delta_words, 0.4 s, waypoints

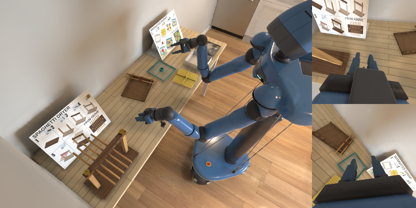R 160 915 1171, -77 57 29, -23 -66 71, 44. L -67 1019 642, -72 64 28, 49 18 86, 26. Base. Camera 1234, 3 81 59, 100 -4 0

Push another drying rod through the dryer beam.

R right 0 L right 22 down 45 away 142 tipaway 9 ccw 1 tipright 7 B500500500
